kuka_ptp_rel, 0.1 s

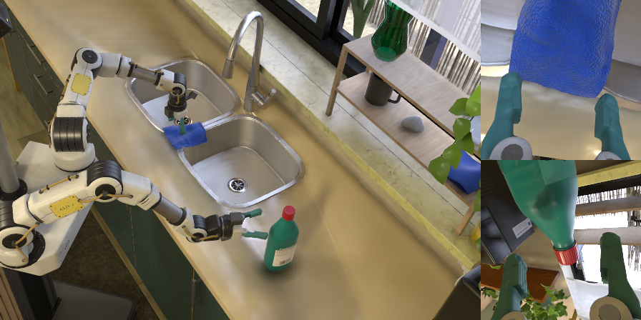R joints -31 58 -12 80 1 -46 9, 686 81 1112, 92 39 -4, -39 92 0, 72. L joints 108 75 70 97 104 -69 31, 286 555 970, 0 -1 -100, 73 -68 0, 72. Torso joints 759. Camera 739 -947 2468, -9 68 -73, 97 22 8

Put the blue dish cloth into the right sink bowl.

R: PTP_REL {A1 0.00, A2 0.04, A3 0.00, A4 -0.06, A5 0.01, A6 0.03, A7 0.00}
L: PTP_REL {A1 -0.04, A2 0.02, A3 -0.01, A4 -0.05, A5 0.00, A6 -0.01, A7 -0.01}
